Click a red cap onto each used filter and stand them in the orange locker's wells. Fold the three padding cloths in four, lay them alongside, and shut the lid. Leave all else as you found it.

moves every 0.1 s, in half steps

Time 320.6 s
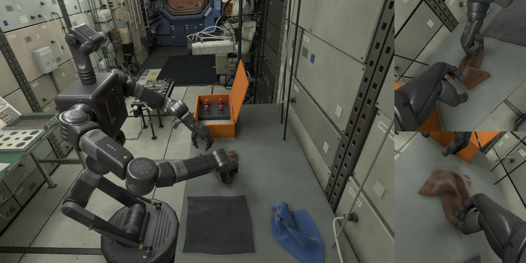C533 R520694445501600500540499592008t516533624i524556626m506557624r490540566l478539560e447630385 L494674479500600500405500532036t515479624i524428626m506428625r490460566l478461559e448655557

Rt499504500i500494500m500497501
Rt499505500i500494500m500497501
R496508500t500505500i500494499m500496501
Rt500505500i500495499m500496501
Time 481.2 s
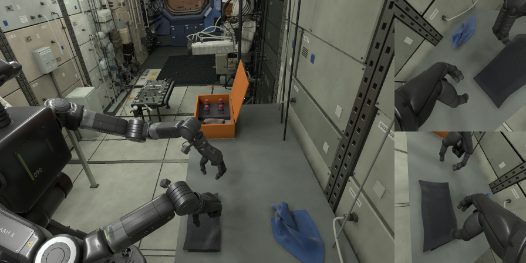C533 R497673378498600499567502574058t515510624i524583626m506584625r490540566l479539559e416629320 L504670429489599501405489530040t515480624i524426625m506426625r490460566l479461560e421642474

R484500525504462496500 L489480537500502494500
R486502525504460498500 L488482535500502494500
R486506527502462500500 L489482537500500494500
R486508527502460500500 L488482535500500494500
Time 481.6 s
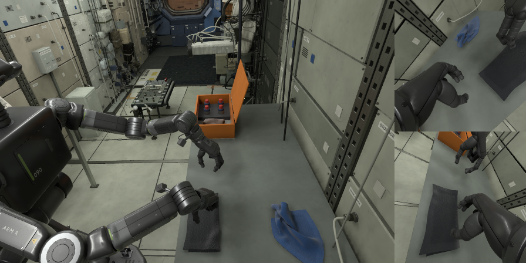C533 R494673383500600501545499589058t515510624i524583626m506584625r490540566l479539559e417630324 L502666436493600501405493531040t515480624i524426625m506426625r490460566l479461560e418643480

R488510525502460500500 L488482535500500494500
R488512525502462498500 L488482535500500494500
R488510523502464498500 L490482531500500494500
R489510521502468500500 L490484529500500494500
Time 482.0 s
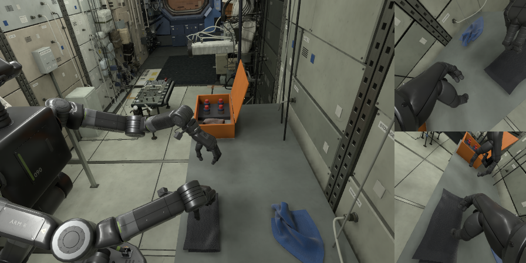C533 R492675388501600502521498598058t515510624i524583626m506584625r490540566l479539559e419629332 L501663443498600501405498530040t515480624i524426625m506426625r490460566l479461560e416644486

R491508515502474500500 L492488523
R493506511502482500500 L493492517500500498500
R494504504500490500500
R496502500500496500500
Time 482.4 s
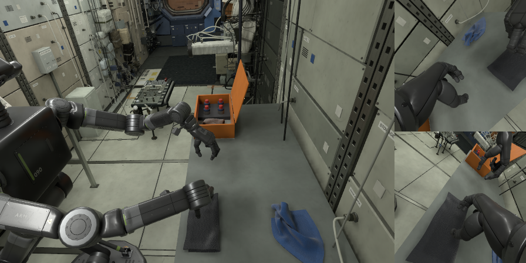C533 R491676391500600503507497600058t515510624i524583626m506584625r490540566l479539559e421627339 L500661447500600500405500530040t515480624i524426625m506426625r490460566l479461560e414644489

hold
hold
R498500498
hold
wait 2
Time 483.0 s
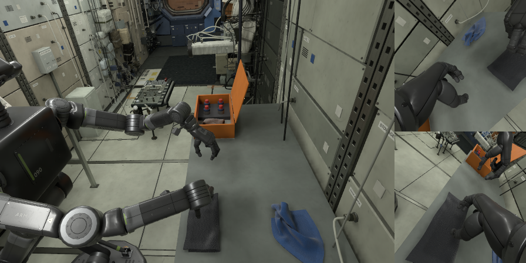C533 R491676391500600503506497600058t515510624i524583626m506584625r490540566l479539559e421627339 L500661447499600500405499530040t515480624i524426625m506426625r490460566l479461560e414644489

hold
hold
R498502496 L498500496
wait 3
R496516498
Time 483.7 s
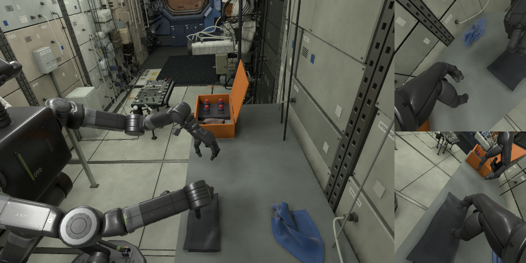C533 R491676391500600503506497600058t515510624i524583626m506584625r490540566l479539559e421627339 L500661446499600500405499530040t515480624i524426625m506426625r490460566l479461560e414644489

R496534500
R494554500
R494564500500502498500
R494562500
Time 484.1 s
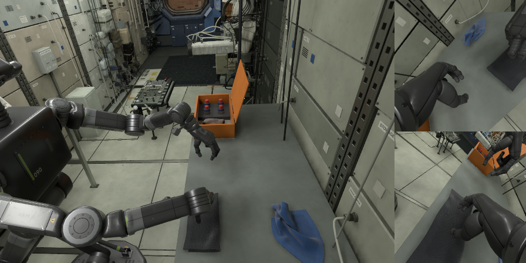C533 R491685391500600503507497600058t515510624i524583626m506584625r490540566l479539559e420631341 L500661446499600500405499530040t515480624i524426625m506426625r490460566l479461560e414644489

R496548498
R498526498
hold
hold
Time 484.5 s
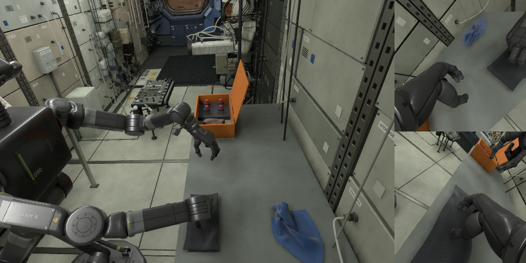C533 R491691391501600503507497600058t515510624i524583626m506584625r490540566l479539559e419632344 L500661446499600500405499530040t515480624i524426625m506426625r490460566l479461560e414644489

hold
R498502498
hold
R498504500502500502500
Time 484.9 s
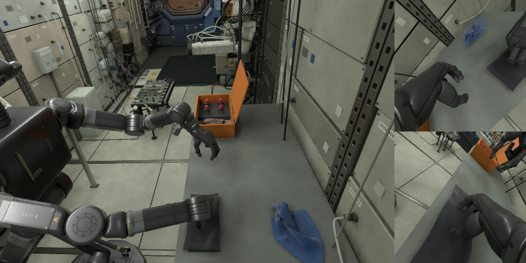C533 R491692391501600503507497600058t515510624i524583626m506584625r490540566l479539559e419632344 L500661446499600500405499530040t515480624i524426625m506426625r490460566l479461560e414644489

R498506500
R496510500
R496512498
R496512496
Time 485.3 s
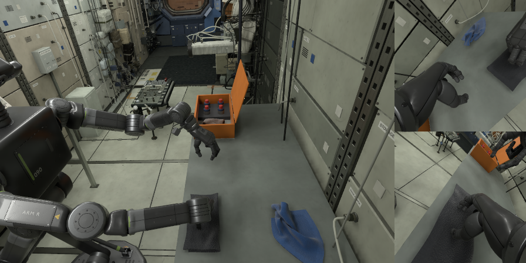C533 R491693391500600504507496600058t515510624i524583626m506584625r490540566l479539559e419632347 L500661446499600500405499530040t515480624i524426625m506426625r490460566l479461560e414644489

R498510498
R498512498
R498500498
hold
